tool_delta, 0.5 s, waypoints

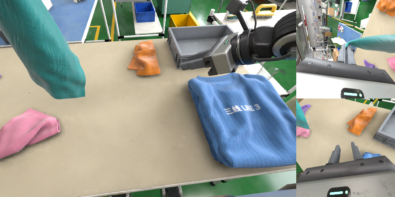R 118 247 320, -62 63 47, 61 1 79, 34. L -258 -132 282, -12 45 88, 5 89 -45, 4. Base. Head -6 53. Camera 437, 0 79 61, 100 0 0

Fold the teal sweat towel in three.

R500500500 L510499502500502500503 B500500500 E499500
